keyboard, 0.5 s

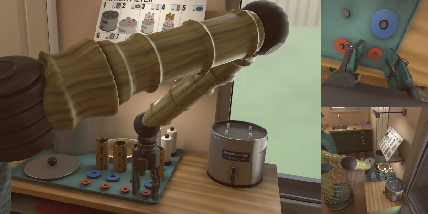R -30 599 997, 0 100 0, 96 0 -29, 53. Base. Camera 631, 1 30 96, 100 -3 0

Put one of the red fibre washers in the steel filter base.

> x10
